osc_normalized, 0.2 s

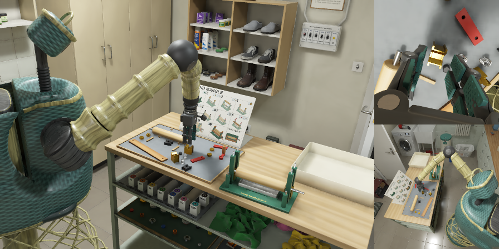R 725 53 97, 0 -1 -100, -78 -62 0, 43. Base. Camera -106 -1324 908, 46 78 -41, 87 -49 4

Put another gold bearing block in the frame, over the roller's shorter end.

[0.000, -0.001, -0.012, 0.000, 0.000, 0.000, 0.23, 0.000, 0.000, 0.000]
